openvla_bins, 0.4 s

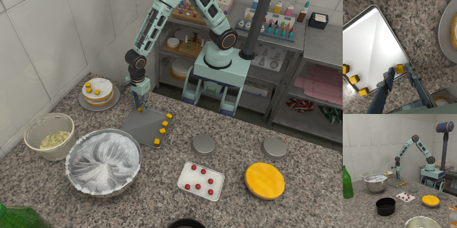R -151 -38 1183, -3 65 76, -82 -46 36, 36. Base. Camera 1784, 3 -65 -76

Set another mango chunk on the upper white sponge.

128 131 131 128 128 128 66 128 128 128
